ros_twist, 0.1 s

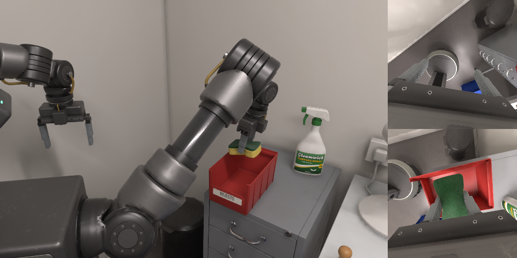R 464 -617 921, 12 12 -99, 73 -69 0, 49. L 452 -69 988, 0 0 -100, 0 -100 0, 110. Camera -370 -316 1417, 88 -14 -45, -15 -99 0

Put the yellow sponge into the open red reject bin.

right_twist: {linear: {x: 0.000, y: 0.000, z: 0.000}, angular: {x: 0.00, y: 0.00, z: 0.00}}
right_gripper: {position: 0.047}
left_twist: {linear: {x: 0.000, y: 0.000, z: 0.000}, angular: {x: 0.00, y: 0.00, z: 0.00}}
left_gripper: {position: 0.110}
